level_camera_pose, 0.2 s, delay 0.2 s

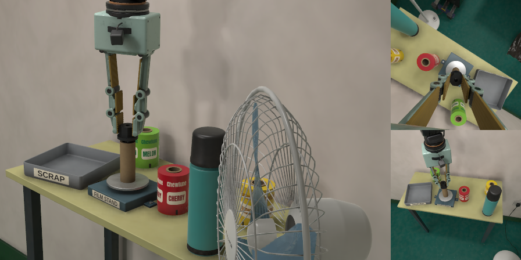R -135 416 1300, 0 100 1, -95 0 32, 33. Camera 590, 1 31 95, 100 -3 0
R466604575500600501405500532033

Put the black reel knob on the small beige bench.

R466603575500600500405500468029
